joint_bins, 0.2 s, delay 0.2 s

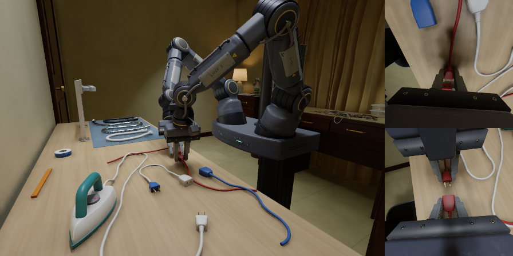R joints -4 52 15 102 3 18 -71, 477 43 22, 11 56 -82, 98 -19 0, 29. L joints 4 46 14 95 -25 46 105, 490 112 25, -4 -21 -98, 99 -17 0, 24. Torso joints 456. Camera 765 700 282, -47 -85 -23, -88 48 0

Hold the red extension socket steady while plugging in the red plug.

128 128 128 128 128 128 128 0 128 128 128 128 128 128 128 3 128
